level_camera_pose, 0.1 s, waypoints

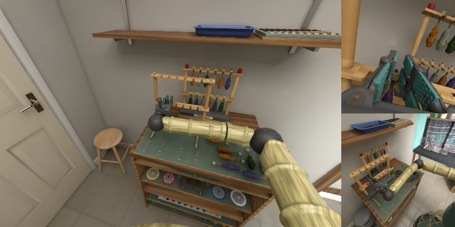R -8 435 724, 27 0 96, 96 -1 -27, 16. Camera 649, 0 60 80, 100 0 0
R498609431527500596596499473016

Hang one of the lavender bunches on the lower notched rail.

R498609432527501596596499473014
